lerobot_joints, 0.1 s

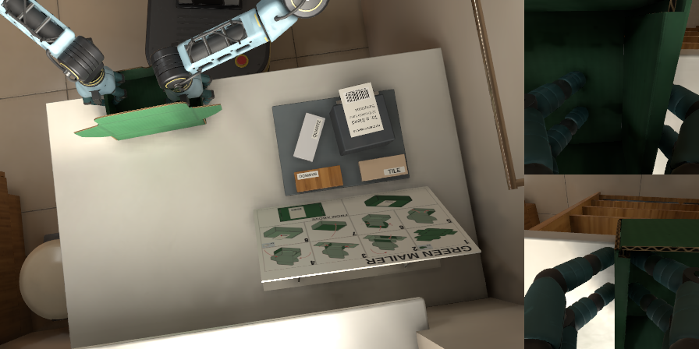R joints 35 38 -64 99 42 -84 -49, 425 -172 842, 7 -6 -100, -22 97 -8, 9, tips 19 -3 128, 19 22 129, -19 22 129, -19 -2 128. L joints 49 14 -85 78 51 -81 -12, 413 31 820, -1 7 -100, -20 98 7, 45, tips 19 31 131, 19 -30 131, -19 -30 131, -19 31 131. Torso joints 811. Base. Camera 752 208 2134, -12 0 -99, -3 100 0
{"right_j1.pos": 34.5, "right_j2.pos": 37.9, "right_j3.pos": -64.4, "right_j4.pos": 98.6, "right_j5.pos": 41.6, "right_j6.pos": -84.0, "right_j7.pos": -48.8, "right_grip.pos": 8, "right_thumb_x.pos": 18.8, "right_thumb_y.pos": -2.6, "right_thumb_z.pos": 128.3, "right_index_x.pos": 18.6, "right_index_y.pos": 22.3, "right_index_z.pos": 129.0, "right_middle_x.pos": -18.6, "right_middle_y.pos": 22.1, "right_middle_z.pos": 129.2, "right_ring_x.pos": -18.6, "right_ring_y.pos": -1.7, "right_ring_z.pos": 128.3, "left_j1.pos": 49.0, "left_j2.pos": 14.2, "left_j3.pos": -84.5, "left_j4.pos": 78.3, "left_j5.pos": 50.7, "left_j6.pos": -81.5, "left_j7.pos": -11.9, "left_grip.pos": 41, "left_thumb_x.pos": 18.6, "left_thumb_y.pos": 31.5, "left_thumb_z.pos": 130.6, "left_index_x.pos": 18.6, "left_index_y.pos": -30.1, "left_index_z.pos": 131.3, "left_middle_x.pos": -18.6, "left_middle_y.pos": -30.2, "left_middle_z.pos": 131.3, "left_ring_x.pos": -18.6, "left_ring_y.pos": 31.3, "left_ring_z.pos": 131.4, "t1.pos": 810.8, "forward.pos": 0.0, "left.pos": 0.0, "turn_left.pos": 0.0}

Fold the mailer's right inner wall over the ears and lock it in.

{"right_j1.pos": 34.9, "right_j2.pos": 36.6, "right_j3.pos": -65.4, "right_j4.pos": 97.6, "right_j5.pos": 40.3, "right_j6.pos": -84.8, "right_j7.pos": -48.6, "right_grip.pos": 6, "right_thumb_x.pos": 18.0, "right_thumb_y.pos": -1.2, "right_thumb_z.pos": 127.8, "right_index_x.pos": 18.6, "right_index_y.pos": 22.3, "right_index_z.pos": 130.0, "right_middle_x.pos": -18.6, "right_middle_y.pos": 20.6, "right_middle_z.pos": 129.2, "right_ring_x.pos": -18.6, "right_ring_y.pos": 4.3, "right_ring_z.pos": 125.3, "left_j1.pos": 48.8, "left_j2.pos": 13.2, "left_j3.pos": -85.1, "left_j4.pos": 76.6, "left_j5.pos": 50.4, "left_j6.pos": -81.5, "left_j7.pos": -12.0, "left_grip.pos": 50, "left_thumb_x.pos": 18.6, "left_thumb_y.pos": 31.8, "left_thumb_z.pos": 130.8, "left_index_x.pos": 18.6, "left_index_y.pos": -41.2, "left_index_z.pos": 132.3, "left_middle_x.pos": -18.6, "left_middle_y.pos": -37.2, "left_middle_z.pos": 132.3, "left_ring_x.pos": -18.6, "left_ring_y.pos": 31.2, "left_ring_z.pos": 131.4, "t1.pos": 809.9, "forward.pos": 0.0, "left.pos": 0.0, "turn_left.pos": 0.0}
